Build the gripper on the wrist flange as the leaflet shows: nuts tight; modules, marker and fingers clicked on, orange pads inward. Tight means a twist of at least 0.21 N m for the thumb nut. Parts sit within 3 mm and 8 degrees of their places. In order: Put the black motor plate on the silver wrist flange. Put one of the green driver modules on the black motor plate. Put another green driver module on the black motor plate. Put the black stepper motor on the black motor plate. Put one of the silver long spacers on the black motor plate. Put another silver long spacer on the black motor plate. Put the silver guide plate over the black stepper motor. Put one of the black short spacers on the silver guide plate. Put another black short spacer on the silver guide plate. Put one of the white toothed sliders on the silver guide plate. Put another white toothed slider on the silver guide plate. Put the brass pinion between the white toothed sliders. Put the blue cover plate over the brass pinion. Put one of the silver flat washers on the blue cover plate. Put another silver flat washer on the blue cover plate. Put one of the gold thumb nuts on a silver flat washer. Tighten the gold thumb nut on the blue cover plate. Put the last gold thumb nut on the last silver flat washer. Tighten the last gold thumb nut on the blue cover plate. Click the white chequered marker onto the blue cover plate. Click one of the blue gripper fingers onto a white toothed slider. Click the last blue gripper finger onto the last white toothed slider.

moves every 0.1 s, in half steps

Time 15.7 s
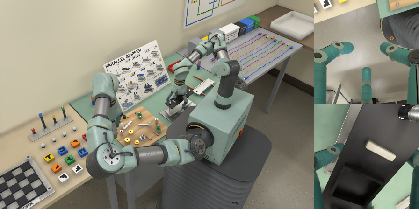C543 R538769550500600500435501576076t500454646i540523647m460523647e591692593 L457707439500600500558500581050t500533647i529484647m471483646e463668372

R501502497
R501512497
R501516497
hold
hold
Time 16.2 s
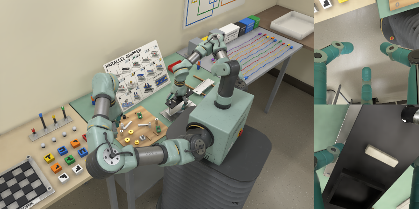C543 R538771550500600500435501576076t500454646i540523647m460523647e590693593 L457707439500600500558500581050t500533647i529484647m471483646e463668372

hold
hold
hold
Rt500494500i505503500m495503500
hold
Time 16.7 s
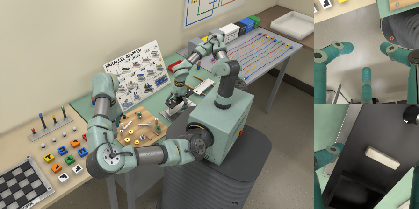C543 R538771550500600500435501576080t500452646i542524647m458524647e590694593 L457707439500600500558500581050t500533647i529484647m471483646e463668372

hold
hold
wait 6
R502476499504500499500t500498500i502501500m498501500
R502454499509500495500
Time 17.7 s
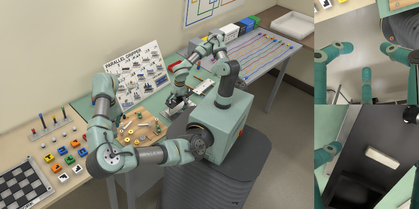C543 R538771550501600500435500576087t500448646i545526647m455526647e590693593 L457707439500600500558500581050t500533647i529484647m471483646e463668372

R501432497512500492500
R501424496513500489500
R501428496512500492500
R501440497510498492500
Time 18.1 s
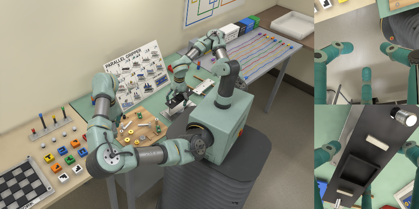C543 R538761550505600506435498576091t500447646i546527647m454527647e587686591 L457707439500600500558500581050t500533647i529484647m471483646e463668372

R501460497
R502478499
hold
hold
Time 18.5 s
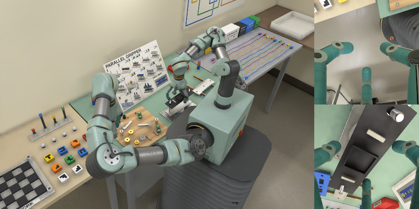C543 R538756550507599509434498575091t500447646i546527647m454527647e585682590 L457707439500600500558500581050t500533647i529484647m471483646e463668372

hold
Rt500505500i496498500m504498500
hold
Rt500505500i496498500m504497500
Rt500505500i496498500m504497500
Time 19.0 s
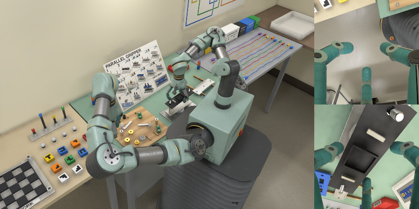C543 R538756550507599509434498575082t500452646i543525647m458524647e585682590 L457707439500600500558500581050t500533647i529484647m471483646e463668372

Rt500505500i496497500m504497500
Rt500505500i496497500m504498500
Rt500499500i496497500m504498500
Ri500500499m504498500
Rm504497500
Ri501500500m504497500
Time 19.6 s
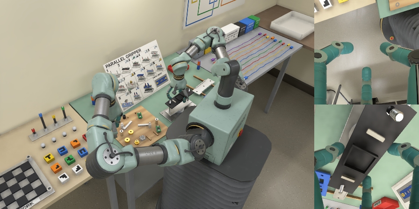C543 R538756550507599509434498575076t500452647i540523646m462523647e585682590 L457707439500600500558500581050t500533647i529484647m471483646e463668372

Rm504497500
Rm504497500
Rm504497500
Rm504497500
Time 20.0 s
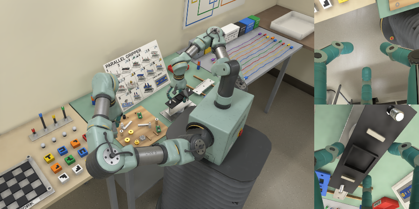C543 R538756550507599509434498575075t500452647i540523647m464522647e585682590 L457707439500600500558500581050t500533647i529484647m471483646e463668372

Rm505496499
hold
R502500499497502503500
R502502499495502504500
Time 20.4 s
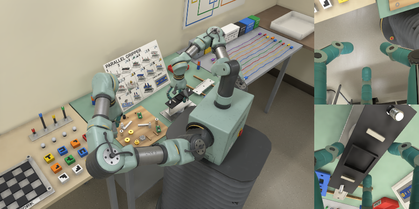C543 R538756550506599508434498575074t500452647i540523647m465522647e585682590 L457707439500600500558500581050t500533647i529484647m471483646e463668372

R504504501492502507500m504496500
R504506501490500508500
R504508501489500510500t500503500i497498500m503497499
R504508501489500510500t500509499i489494498m509493497
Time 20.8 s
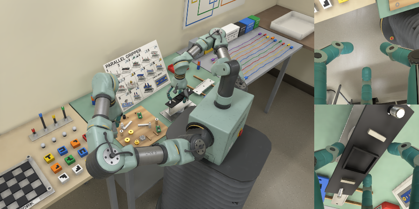C543 R538758550502600503435499576072t500453647i539522647m467521647e590684591 L457707439500600500558500581050t500533647i529484647m471483646e463668372

Rt500514498i483491496m515490495
Rt500513498i483490496m516489495
Rt500515497i486489496m516488495
Rt500515497i487489496m514488495
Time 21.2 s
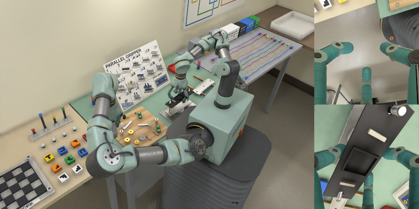C543 R538759551500600501435500576057t500457646i529520645m475519645e593686592 L457707439500600500558500581050t500533647i529484647m471483646e463668372

hold
hold
R501494497499500504500
R501490497501500510500
R501488497501500516500
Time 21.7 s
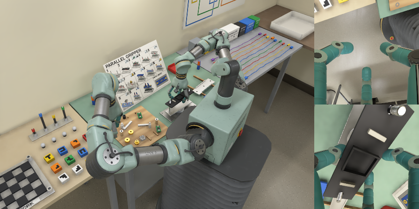C543 R538758550497600501435498576055t500457646i526520645m476519645e594687592 L457707439500600500558500581050t500533647i529484647m471483646e463668372

R503486497503500520500
R503486497503500522500
R503486497503500522500
R501488497
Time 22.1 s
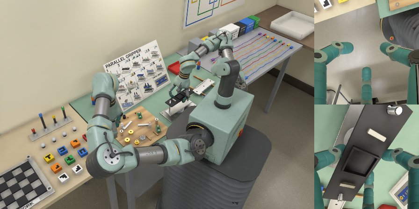C543 R538757550486599502435490576053t500457646i526520645m478518645e599688592 L457707439500600500558500581050t500533647i529484647m471483646e463668372

hold
hold
hold
hold
R502500499499500503500
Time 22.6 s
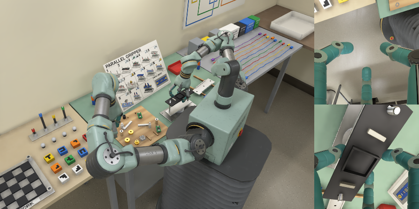C543 R538756550484599502436488576053t500457646i526520645m478518645e601688593 L457707439500600500558500581050t500533647i529484647m471483646e463668372

R504504499498500505500
R504508501496500506500
R504512501
R504512499497500503500
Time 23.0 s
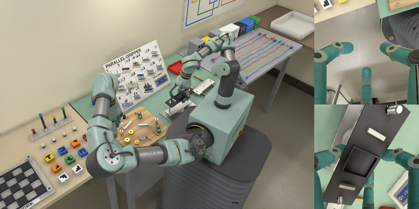C543 R538758550481598500436488576051t500458646i526520645m481517644e604690593 L457707439500600500558500581050t500533647i529484647m471483646e463668372

R504514499
R504514499
R504516499
R504516499t500512499i488488496m509491497
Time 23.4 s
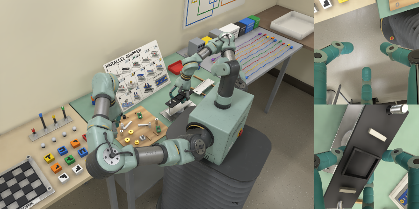C543 R538760550481598500436488576045t500463645i525520644m482515643e604691593 L457707439500600500558500581050t500533647i529484647m471483646e463668372

R502516499
R502496499
hold
Ri492487496m506493497
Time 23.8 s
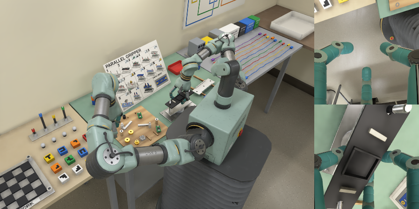C543 R538761551481598499436488576043t500462646i522520645m484515644e604692593 L457707439500600500558500581050t500533647i529484647m471483646e463668372

Rt500513497
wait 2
Rt500509498i494492497m505495498
Rt500502500i498497500m501498500
Rt500499500i501500500m499500500
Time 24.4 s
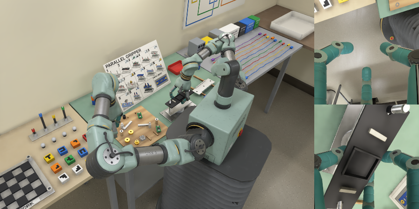C543 R538760551481598500436488576045t500462646i523521645m483516644e604692593 L457707439500600500558500581050t500533647i529484647m471483646e463668372

Rt500498500i502501500m498501500
Rt500497500i503501500m497501500
Rt500496500i505502500m495502500
Rt500487500i517505501m477509501
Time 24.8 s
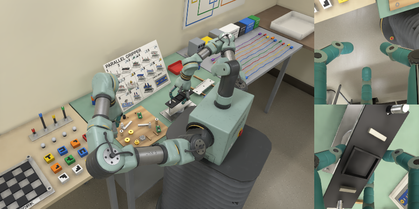C543 R538760551481598500436488576054t500457646i526523645m480518645e604692593 L457707439500600500558500581050t500533647i529484647m471483646e463668372

Rt500483500i520505501m470512501
Rt500490500i516503501m478508501
Rt500499500i508501500m490503500
Rt500504500m499500500
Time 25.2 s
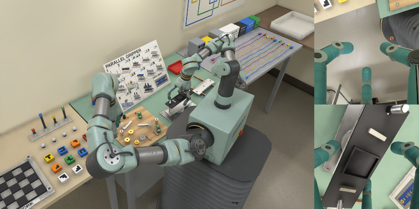C543 R538760550481598500436488576089t500446646i544526647m455526646e604692593 L457707439500600500558500581050t500533647i529484647m471483646e463668372

hold
R501498497501500497500t500502500
R501494497502500487500
R499490498502500476500
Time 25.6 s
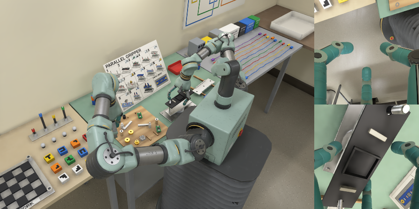C543 R538760550484599500436489576087t500448646i544526646m456526646e603691593 L457707439500600500558500581050t500533647i529484647m471483646e463668372

R497484499503500465500
R495482498503500461500
R495482498503500459500
R497482497504500463500
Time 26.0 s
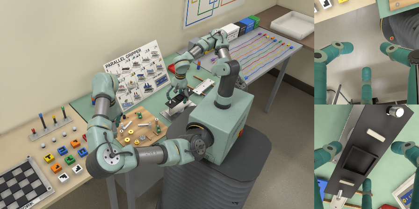C543 R538758550503600502435501576087t500448646i544526646m456526646e592686592 L457707439500600500558500581050t500533647i529484647m471483646e463668372

R499486498503500472500
hold
hold
hold
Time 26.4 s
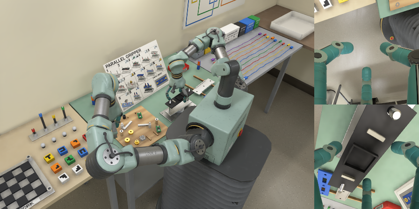C543 R538756550513599503435506576087t500448646i544526646m456526646e585683590 L457707439500600500558500581050t500533647i529484647m471483646e463668372

hold
R502500499t500505500i496497500m504497500
R502502499
Rt500505500i496497500m504497500
Rt500505500i496497500m504497500
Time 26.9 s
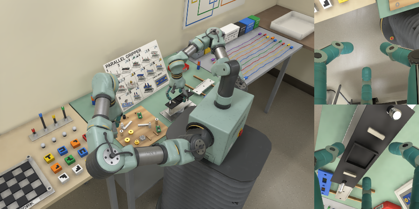C543 R538757550513599503435506576079t500453646i541524646m459524646e585683590 L457707439500600500558500581050t500533647i529484647m471483646e463668372

Rt500505500i496498500m504497500
Rt500505500i496498500m504498500
Rt500505500i496498500m504498500
Rt500505500i496498500m504498500
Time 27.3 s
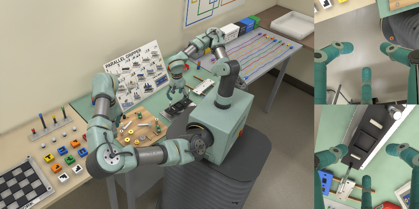C543 R538757550513599503435506576068t500459647i537521647m463521646e585683590 L457707439500600500558500581050t500533647i529484647m471483646e463668372

Rt500505500i496498500m504498500
Rt500505500i496498500m504498500
Rt500505500i496498500m504498500
Rt500505500i496498500m504498500
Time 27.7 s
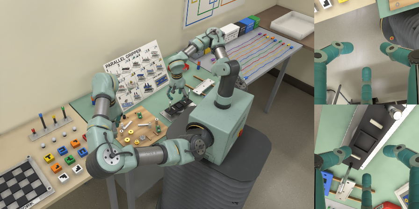C543 R538757550513599503435506576058t500465647i533519647m467519646e585683590 L457707439500600500558500581050t500533647i529484647m471483646e463668372

Rt500505500i496497500m504498500
Rt500505500i496497500m504498500
Rt500505500i496497500m503498500
Rt500505500i496498500m503498500
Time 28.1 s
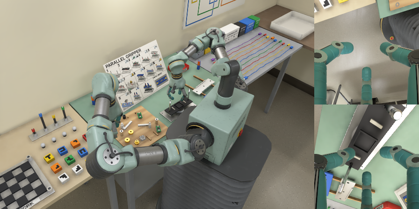C543 R538757550513599503435506576047t500471646i528516647m472517646e585683590 L457707439500600500558500581050t500533647i529484647m471483646e463668372

Rt500505500i496498500m503498500
Rt500505500i496498500m503498500
Rt500505500i496498500m503498500
Rt500505500i496498500m503498500
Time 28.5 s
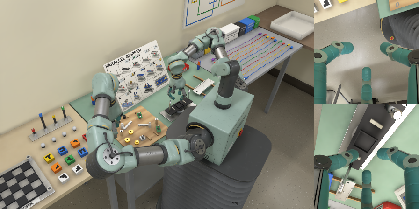C543 R538757550513599503435506576037t500477646i524514647m475515646e585683590 L457707439500600500558500581050t500533647i529484647m471483646e463668372

Rt500505500i496498500m503498500
Rt500505500i496498500m503498500
Rt500505500i496498500m503498500
Rt500505500i496498500m503498500
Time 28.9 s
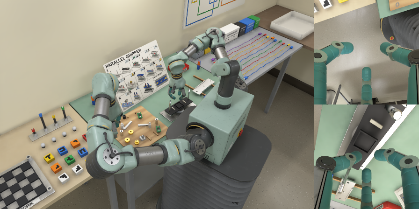C543 R538757550513599503435506576027t500483646i519511647m478512646e585683590 L457707439500600500558500581050t500533647i529484647m471483646e463668372

Rt500505500i496497500m503498500
Rt500505500i496497500m503498500
Rt500505500i496497500m503498500
Rt500505500i495498500m503498500
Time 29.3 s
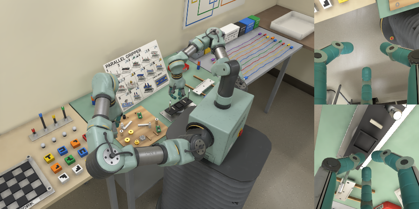C543 R538757550513599503435506576017t500489647i515508647m482510646e585683590 L457707439500600500558500581050t500533647i529484647m471483646e463668372

Rt500505500i495498500m504498500
Rt500505500i495498500
Rt500504500i495497500m504498501
Ri495497500
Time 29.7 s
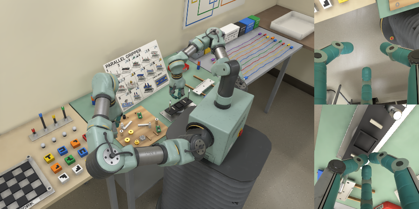C543 R538757550513599503435506576006t500495647i510506647m485508646e585683590 L457707439500600500558500581050t500533647i529484647m471483646e463668372

Ri495497500m504498500
Ri494496499m505497499
Ri495497499m505497500
Rm504497500
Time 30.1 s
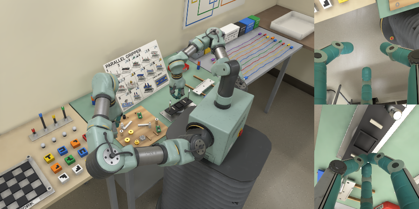C543 R538757550513599503435506576001t500494647i507505648m490506647e585683590 L457707439500600500558500581050t500533647i529484647m471483646e463668372

Rm504497500
Rm506497499
Rt500504498i493496496m504498498
Rt500508496i488493493m509495495
Rt500512493i484490489m513493491
Rt500516491i480488486m517490488
Rt500516490i479487485m518490487
R502488499t500522486i472483477m525485480
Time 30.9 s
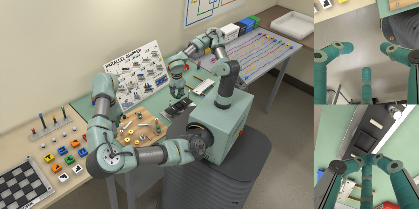C543 R538757550513599503435506576000t500495647i506504648m494504646e585683590 L457707439500600500558500581050t500533647i529484647m471483646e463668372

R502470499t500526481i468480470m529483473
R502448499i467480469m530482473
R502430499t500526481
R502424499
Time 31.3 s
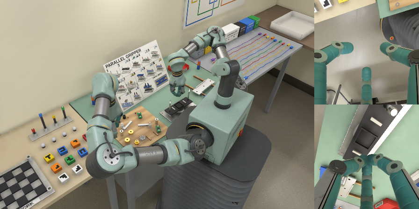C543 R538751550513599503435506576000t500496646i505504647m494504646e586680590 L457707439500600500558500581050t500533647i529484647m471483646e463668372

R502430499
R502446499
hold
R502482499
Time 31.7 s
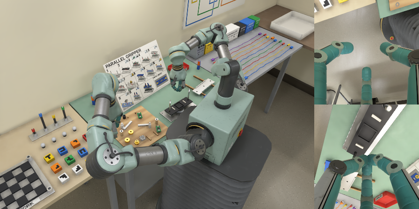C543 R538743550513599503435506576000t500496646i505504647m494504646e588675588 L457707439500600500558500581050t500533647i529484647m471483646e463668372

hold
hold
hold
hold
B500503500
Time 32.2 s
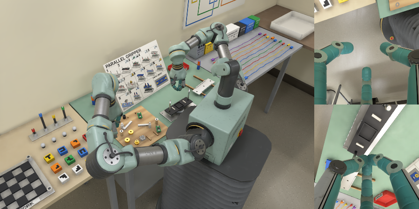C543 R538742550513599503435506576000t500496646i505504647m494504646e588675588 L457707439500600500558500581050t500533647i529484647m471483646e463668372

B500510501
B500522501
B500535502
B500546502
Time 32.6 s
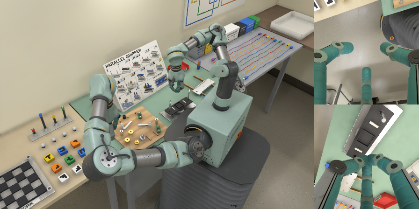C543 R534742545512599502435506576000t500496646i505504647m494504646e583675582 L453707434500600499558501581050t500533647i529484647m471484646e459669366

B500555503
B500562503
B500566503
B500568504
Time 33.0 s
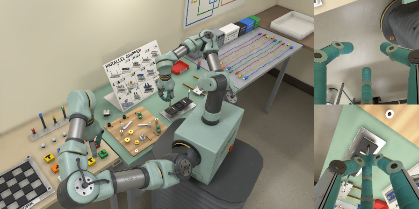C543 R518742525513599503434506575000t500496646i505504647m494504646e568675563 L439707413500600500557500582050t500533647i529484647m471483646e446668346

B500567504
B500565504
B500560503
B500553503
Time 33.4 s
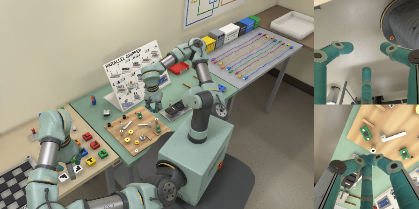C543 R502742503513599503433506574000t500496646i505504647m494504646e552675542 L424707390500600500557500582050t500533647i529484647m471483646e432668323

B500543502
B500532501
B500519501
hold
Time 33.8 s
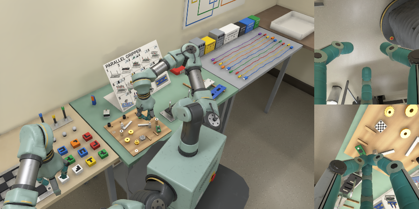C543 R494742491513599504433506574000t500496646i505504647m494504646e544675531 L416707378500600500556500583050t500533647i529484647m471483646e424668312

hold
hold
hold
hold
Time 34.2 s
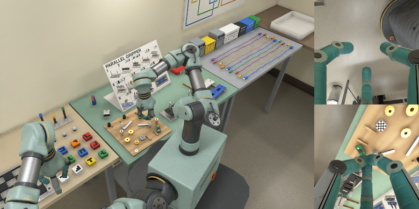C543 R495742492513599503433506574000t500496646i505504647m494504646e543675530 L417707379500600500556500583050t500533647i529484647m471483646e425668311

hold
R501498497
hold
hold
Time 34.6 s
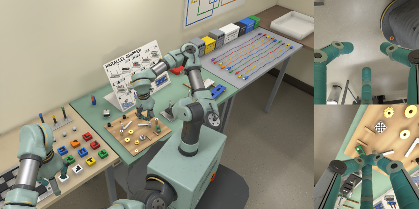C543 R494742491513599503433506574000t500496646i505504647m494504646e543675530 L416707378500600500556500583050t500533647i529484647m471483646e425668311

R498498520503518501500t500524483i469481471m528483475
R493498541504538505500t500509492i484489485m514491487
R488498568506568506500t500484500i509504497m491505498
R484498588510590509500t500472501i522511499m477513501
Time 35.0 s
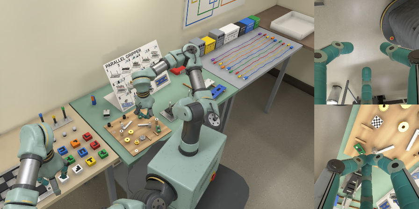C543 R493742495512599503444504583000t500493645i506504645m493503644e545676531 L416707378500600500556500583050t500533647i529484647m471483646e425668311

R482498600510606509500t500476501i524513501
R482498606510614509500t500482501m482510503
R480504606510616509500t500493500
R480510606508618510500
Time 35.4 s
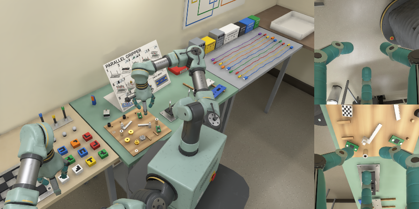C543 R490742510508600502497499600050t500467647i529516646m472516647e551679533 L416707378500600500556500583050t500533647i529484647m471483646e425668311

R482526600508618510500i501501500
R483542593507618508500
R487562579505618509500
R489578565505616509500
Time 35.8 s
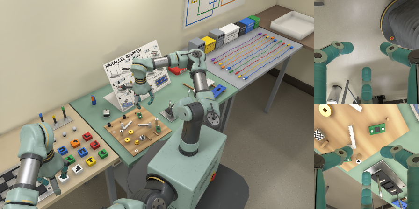C543 R486747525505600501555497584052t500466647i530517647m471517647e553685534 L416707378500600500556500583050t500533647i529484647m471483646e425668311

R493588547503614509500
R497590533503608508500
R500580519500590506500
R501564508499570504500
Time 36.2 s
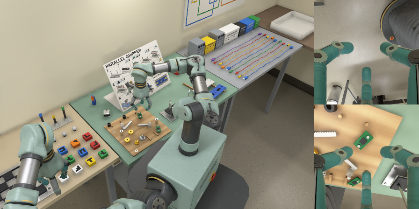C543 R485761531501600500591499542052t500466647i530517647m471517647e554695536 L416707378500600500556500583050t500533647i529484647m471483646e425668311

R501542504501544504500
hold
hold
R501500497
